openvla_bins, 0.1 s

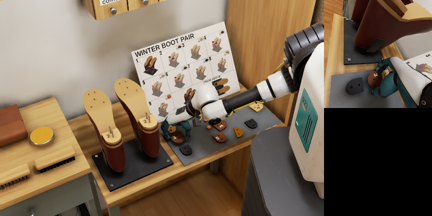R 57 104 1553, 4 73 68, -98 -12 19, 53, tips 15 13 125, 24 80 125, 6 81 125, -10 42 59, -22 41 54. Base. Camera 1912, -4 -73 -68

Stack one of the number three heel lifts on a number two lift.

127 125 124 128 129 129 100 128 128 128 128 128 128 128 128 128 128 128 128 128 128 128 128 128 128
